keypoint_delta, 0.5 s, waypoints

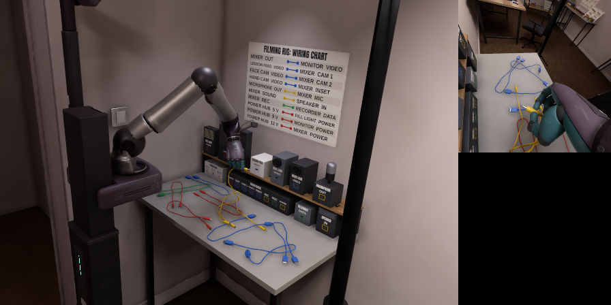R 92 643 1543, 26 95 16, 0 17 -99, 0, tips 18 36 106, 19 55 108, 6 45 62, -10 44 56, -20 38 54. Base. Camera 858, 2 34 94, 100 -5 0

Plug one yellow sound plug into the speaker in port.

R510334534417496537445502539t503526480i507474477m500500501r500500499l501501501 B500500500
